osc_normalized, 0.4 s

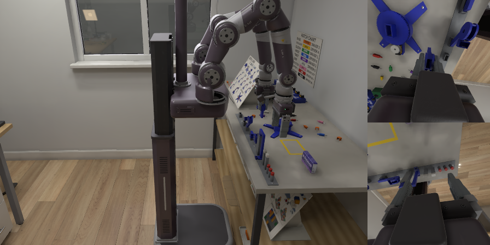R 345 -230 191, 0 0 -100, 0 -100 0, 94. L 388 167 129, 0 -6 -100, -100 0 0, 23. Base. Camera -69 -1304 725, 1 91 -42, 100 -2 -1

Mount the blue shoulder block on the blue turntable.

[-0.003, 0.000, 0.001, 0.000, 0.000, 0.000, -1.00, 0.497, -0.186, 0.169, 0.047, 0.013, -0.004, 1.00, 0.000, 0.000, 0.000]
